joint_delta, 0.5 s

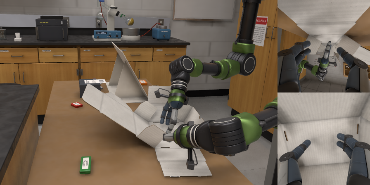R joints -25 -4 102 29 -70 109, 462 -12 34, 24 -5 -97, -5 -100 4, 70, tips 0 -44 146, 12 42 146, -12 42 147. L joints 27 -1 88 69 -81 155, 453 190 72, -13 -84 -53, 98 -18 6, 70, tips 0 44 146, 12 -43 147, -12 -43 147. Torso joints 638. Base. Camera 692 947 464, -12 -95 -29, -99 11 3

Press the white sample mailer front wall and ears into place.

R502502456511538478501t500501499i500500500m500500500 L499503496500501500499t500500500i500500500m500500500 B500500500
